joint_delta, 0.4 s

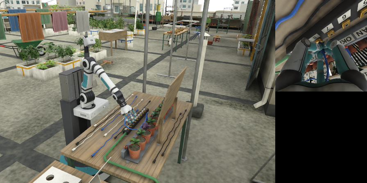R joints 14 4 121 20 23 -30, 601 -103 62, 55 0 -84, 84 0 55, 8, tips 0 -7 138, 10 -2 145, 11 9 142, -11 9 142, -10 -3 145. Torso joints 480. Base. Camera 1239 -1428 983, -38 83 -40, 91 42 3

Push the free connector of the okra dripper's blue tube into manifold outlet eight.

R498523500516481484521t500520482i457513450m473468459r527469459l544513449 B500500500
